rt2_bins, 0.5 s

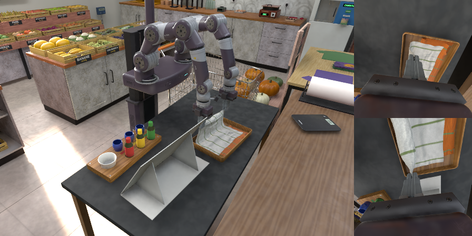R 403 -165 136, 1 1 -100, 99 -13 1, 2. L 434 73 137, -1 0 -100, 99 -13 -1, 2. Base. Camera 857 -1102 836, -46 71 -54, 83 56 2

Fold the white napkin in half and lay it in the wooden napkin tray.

0 145 127 117 127 130 126 252 145 127 117 128 128 128 254 128 128 128
